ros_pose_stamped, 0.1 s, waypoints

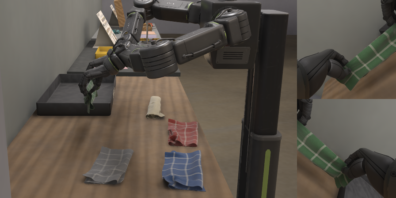R 554 -81 180, 27 0 -96, 96 2 27, 2, tips 15 35 102, 17 50 105, 3 49 105, -10 46 102, -23 47 92. L 553 93 180, 27 0 -96, -96 1 -27, 1, tips 14 -36 102, 18 -51 105, 3 -49 104, -11 -47 103, -24 -46 92. Base. Camera 380 1544 570, -3 -96 -27, -100 3 1
right_pose: {position: {x: 0.5541, y: -0.0810, z: 0.1803}, orientation: {x: 0.692, y: 0.709, z: 0.096, w: 0.095}}
right_gripper: {position: 0.0017}
right_thumb: {thumb_x: 0.0146, thumb_y: 0.0354, thumb_z: 0.1023}
right_index: {index_x: 0.0173, index_y: 0.0501, index_z: 0.1052}
right_middle: {middle_x: 0.0032, middle_y: 0.0493, middle_z: 0.1045}
right_ring: {ring_x: -0.0103, ring_y: 0.0456, ring_z: 0.1024}
right_little: {little_x: -0.0227, little_y: 0.0468, little_z: 0.0918}
left_pose: {position: {x: 0.5535, y: 0.0931, z: 0.1802}, orientation: {x: -0.698, y: 0.703, z: -0.096, w: 0.097}}
left_gripper: {position: 0.0007}
left_thumb: {thumb_x: 0.0139, thumb_y: -0.0364, thumb_z: 0.1020}
left_index: {index_x: 0.0183, index_y: -0.0505, index_z: 0.1054}
left_middle: {middle_x: 0.0030, middle_y: -0.0488, middle_z: 0.1041}
left_ring: {ring_x: -0.0107, ring_y: -0.0470, ring_z: 0.1025}
left_little: {little_x: -0.0235, little_y: -0.0460, little_z: 0.0918}
base: {forward: 0.0000, left: 0.0000, turn_left: 0.000}

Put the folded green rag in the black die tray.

right_pose: {position: {x: 0.5609, y: -0.0819, z: 0.2012}, orientation: {x: 0.690, y: 0.707, z: 0.110, w: 0.110}}
right_gripper: {position: 0.0000}
right_thumb: {thumb_x: 0.0145, thumb_y: 0.0487, thumb_z: 0.0963}
right_index: {index_x: 0.0168, index_y: 0.0386, index_z: 0.1010}
right_middle: {middle_x: 0.0037, middle_y: 0.0459, middle_z: 0.1032}
right_ring: {ring_x: -0.0109, ring_y: 0.0452, ring_z: 0.1024}
right_little: {little_x: -0.0227, little_y: 0.0467, little_z: 0.0918}
left_pose: {position: {x: 0.5593, y: 0.0921, z: 0.2010}, orientation: {x: -0.696, y: 0.701, z: -0.108, w: 0.108}}
left_gripper: {position: 0.0000}
left_thumb: {thumb_x: 0.0146, thumb_y: -0.0489, thumb_z: 0.0966}
left_index: {index_x: 0.0174, index_y: -0.0392, index_z: 0.1012}
left_middle: {middle_x: 0.0033, middle_y: -0.0453, middle_z: 0.1026}
left_ring: {ring_x: -0.0104, ring_y: -0.0448, ring_z: 0.1017}
left_little: {little_x: -0.0234, little_y: -0.0468, little_z: 0.0918}
base: {forward: -0.0003, left: 0.0005, turn_left: 0.000}
